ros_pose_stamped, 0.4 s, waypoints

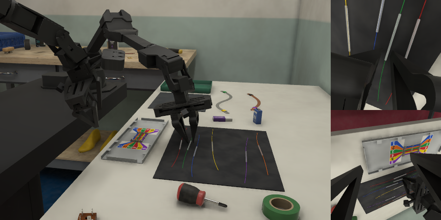R 312 -64 111, 23 38 -89, -24 91 33, 66. L 517 65 16, 25 2 -97, -97 4 -25, 13. Camera 595 -742 347, -17 94 -30, 98 18 1
right_pose: {position: {x: 0.3121, y: -0.0637, z: 0.1109}, orientation: {x: -0.096, y: 0.968, z: 0.183, w: 0.139}}
right_gripper: {position: 0.0660}
left_pose: {position: {x: 0.5172, y: 0.0654, z: 0.0161}, orientation: {x: -0.689, y: 0.714, z: -0.079, w: 0.096}}
left_gripper: {position: 0.0127}

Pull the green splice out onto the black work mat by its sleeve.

left_pose: {position: {x: 0.5138, y: 0.0683, z: 0.0498}, orientation: {x: -0.689, y: 0.714, z: -0.078, w: 0.095}}
left_gripper: {position: 0.0330}
